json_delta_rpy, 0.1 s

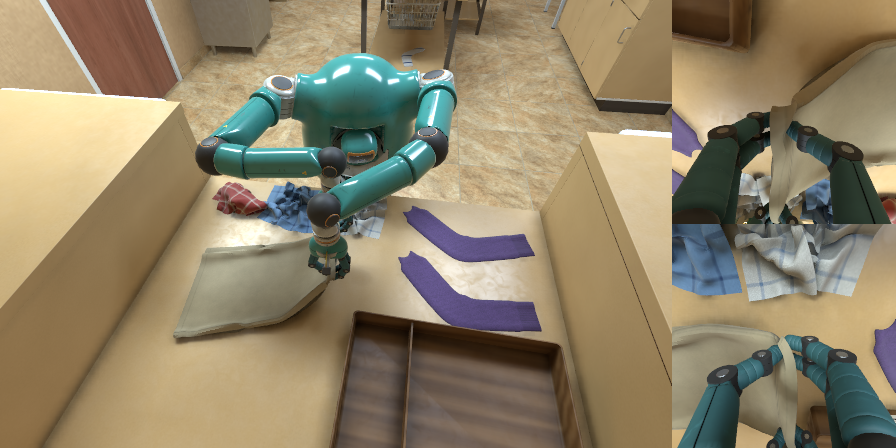R 400 -62 115, 0 0 -100, 4 100 0, 0, tips 0 -8 143, 12 7 145, -12 9 145. L 550 -71 115, 0 0 -100, -5 -100 0, 3, tips 0 10 143, 12 -10 145, -12 -10 145. Base. Camera 1028 -7 878, -64 -6 -77, -3 100 -5

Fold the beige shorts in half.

{"right": {"position": {"x": -1.1, "y": -4.0, "z": 8.3}, "rotation": {"roll": -0.1, "pitch": 0.0, "yaw": 0.6}}, "left": {"position": {"x": -1.2, "y": -3.5, "z": 7.9}, "rotation": {"roll": 0.1, "pitch": -0.2, "yaw": 0.6}, "grip": 0.00}}
